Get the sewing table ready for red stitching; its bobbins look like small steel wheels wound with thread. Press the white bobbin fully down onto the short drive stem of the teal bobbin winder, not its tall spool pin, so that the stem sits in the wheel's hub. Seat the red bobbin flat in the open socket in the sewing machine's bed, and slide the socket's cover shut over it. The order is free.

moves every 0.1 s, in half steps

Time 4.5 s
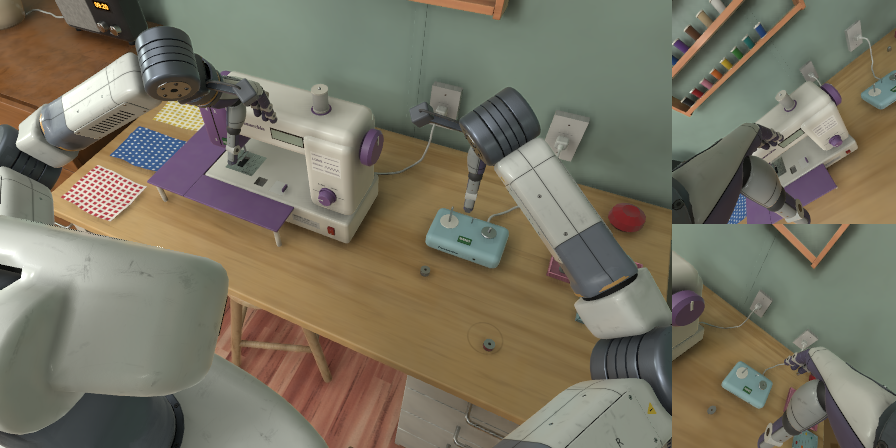C550 R551643388500600500546500589096t515488623i521606624m504606625r487607622l472604602e578630301 L457632409500600500454500411096t515512623i521394624m504394625r487393622l472396602e371621386

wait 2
Ri501500500r500489501l500498501
Ri502500500m501500500r500458494l502476507
Rm502500500r502436467l506446496
Rm502500500r503448447l507438468
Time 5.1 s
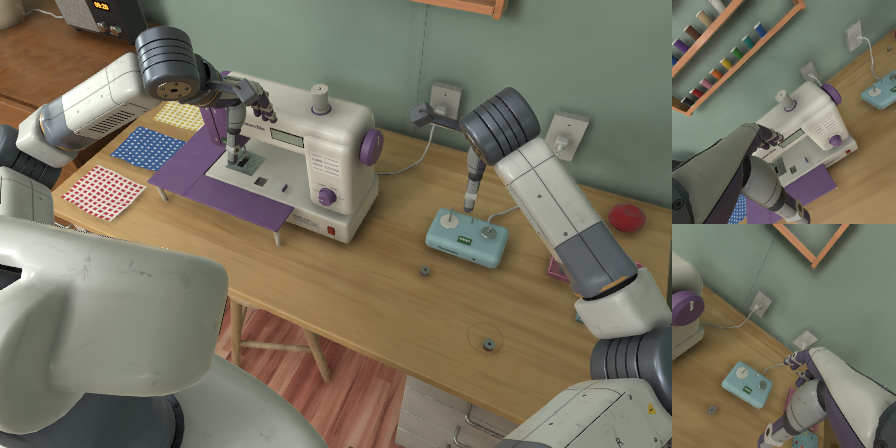C550 R551643388500600500546500589096t515488623i523605624m505606625r488564614l474578609e578630301 L457632409500600500454500411096t515512623i521394624m504394625r487393622l472396602e371621386

Ri501500500r502475456l504462454
Rl502488462
Rl500500484
Rt500501500i500499500m500499500r500501495l501500494
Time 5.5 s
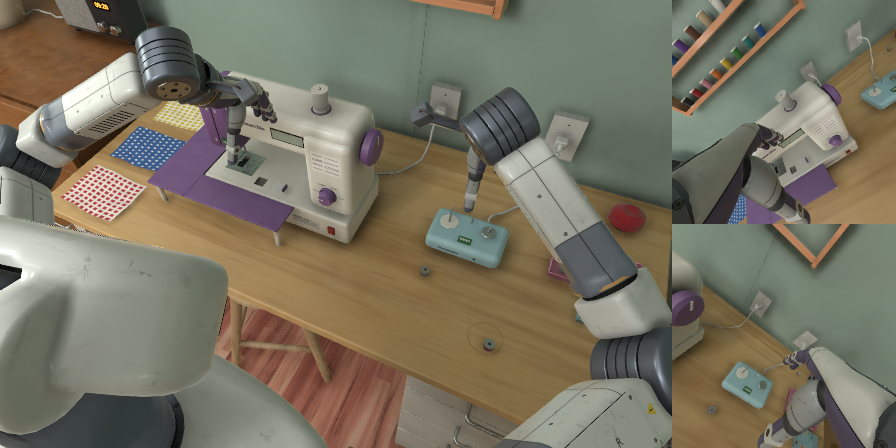C550 R551643388500600500546500589096t515488623i524605624m506606625r490539571l479539562e578630301 L457632409500600500454500411096t515512623i521394624m504394625r487393622l472396602e371621386

R496512501500496500500t500512501i500485501m500488500
R489530501500492500500i500485501
R481556501500486500500t500514501i500487500m500488500
R475578502500484500500t500512500i500489500m500488500
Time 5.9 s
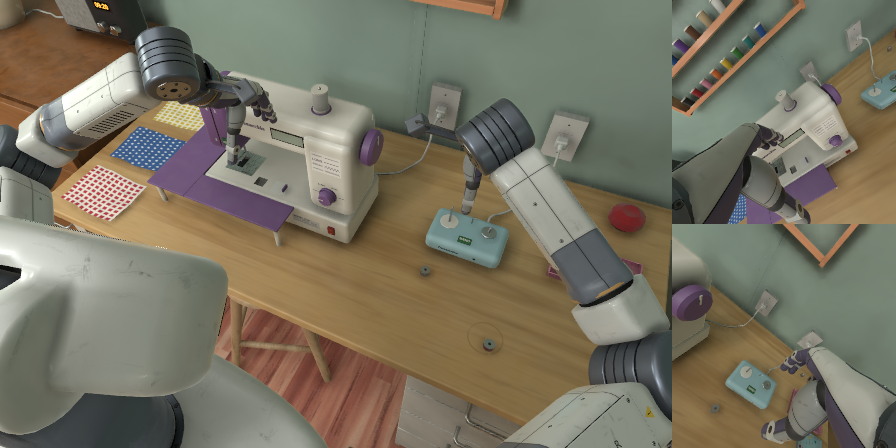C550 R549648388500600500542500591077t515500624i524590625m506594625r490540567l479539559e578633300 L457632409500600500454500411096t515512623i521394624m504394625r487393622l472396602e371621386

R468596502500480500500t500513500i500488500m500488500
R467602502500480500500t500513500i500488500m500488500
R465604501500476500500t500512500i500494500m500488500e493554478
R465604499500474500500i500495500m500495500e491554479
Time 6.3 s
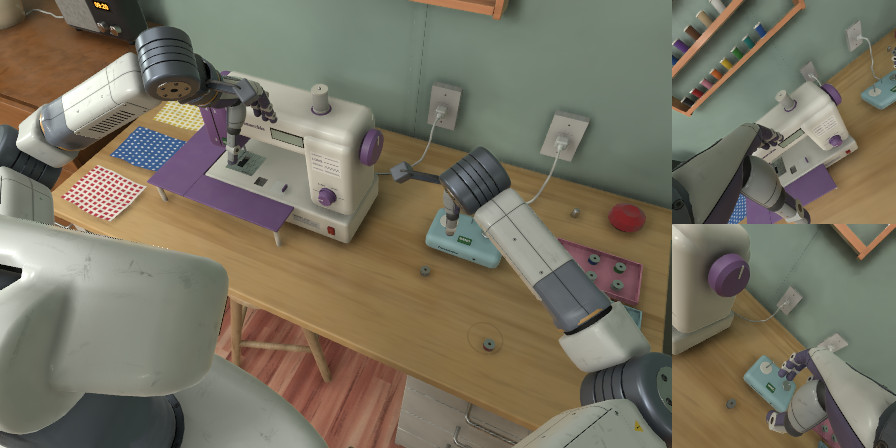C550 R543668388500600500528500596048t515515624i524577625m506580625r490540566l479539559e578642296 L457632409500600500454500411096t515512623i521394624m504394625r487393622l472396602e371621386

R466602497500472500500t500502500i500496500m500495500e492550477
R468602496500468500500t500502500m500497500
R470598496502468501500t500506499i500497499m500495499r500501499
R475596493502468501500t500500499i500499500m500499500
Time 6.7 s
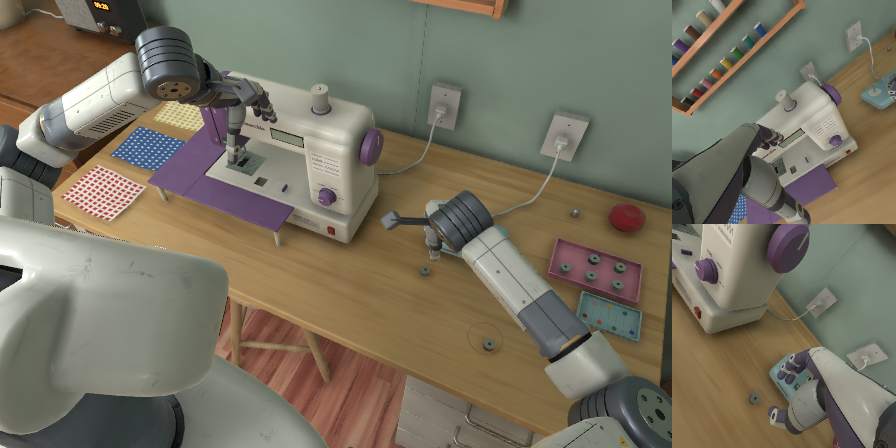C550 R537685388500600499510500599040t515519624i524573625m506575625r490540566l479539559e576651292 L457632409500600500454500411096t515512623i521394624m504394625r487393622l472396602e371621386

R484588498500476500500t500507499i500496500m500496499r500500499l500500499
R498572506499486502500t500498500i500501500m501500500r500500501l500500501
R506548510t500499501i500501500l500500501
R506524508m500502501l500500501
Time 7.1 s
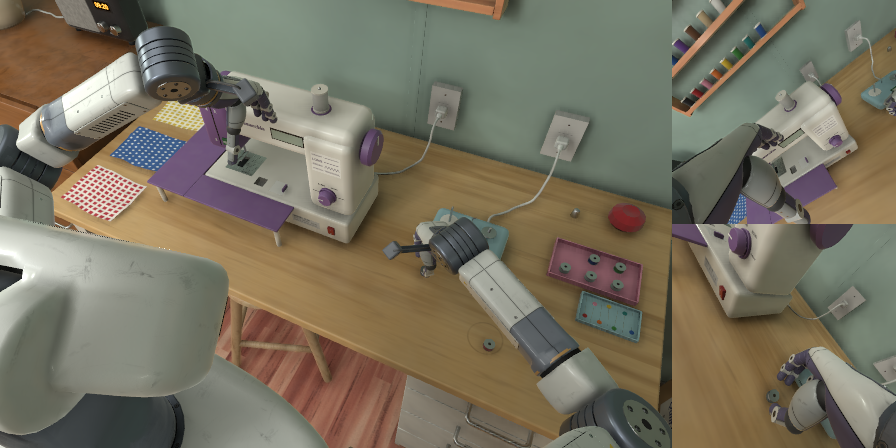C550 R535702388500600500496500600035t515522624i524572625m507572625r490540566l479539560e574656290 L457632410500600500454500411096t515512623i521394624m504394625r487393622l472396602e371621386

R503508505
Rr500500499
hold
R500500500
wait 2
R502512501
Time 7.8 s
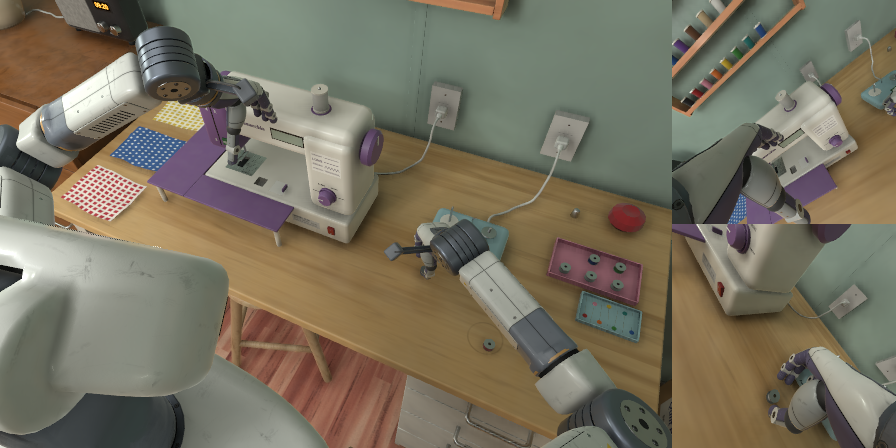C550 R536703389500600500496500600038t515521625i524573625m506574626r490540566l479539560e574656290 L457632409500600500454500411096t515512623i521394624m504394625r487393622l472396602e371621386

R502522501
R502528501
R500526500
R500520500
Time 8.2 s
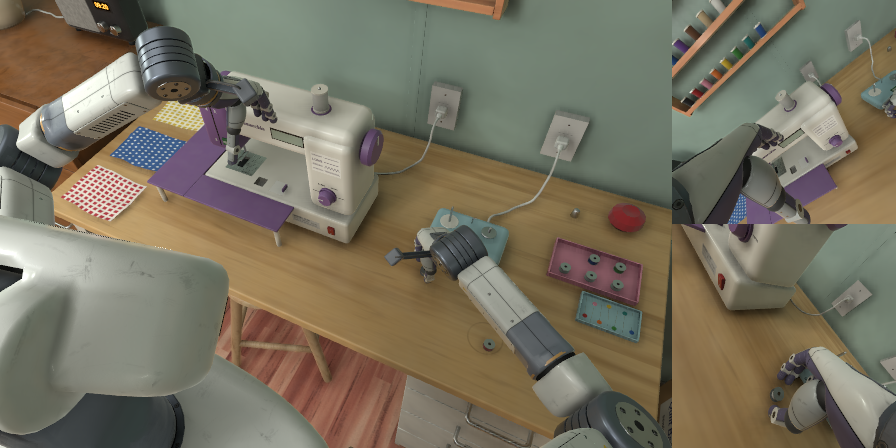C550 R536708389500600500496500600038t515521625i524573625m506574626r490540566l479539560e573658290 L457632409500600500454500411096t515512623i521394624m504394625r487393622l472396602e371621386

R500516500
hold
hold
hold
R501502498
